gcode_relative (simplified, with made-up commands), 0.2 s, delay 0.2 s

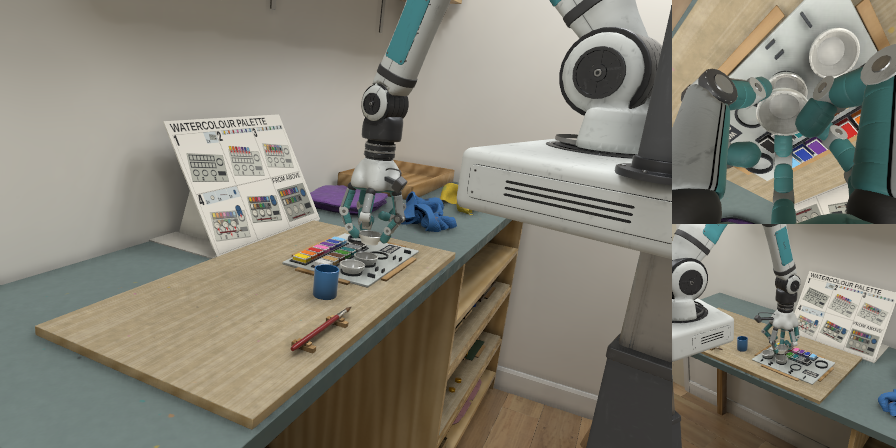R 461 -16 91, 0 1 -100, 99 13 0, 43, tips 0 -30 148, 26 -8 108, 17 24 146, -18 23 147, -26 -8 109. Base. Camera -186 875 406, 62 -74 -27, -75 -65 9

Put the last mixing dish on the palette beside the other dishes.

G91 G1 X3.6 Y-14.1 Z-14.0 A0.0 B0.3 C1.0 S28.3
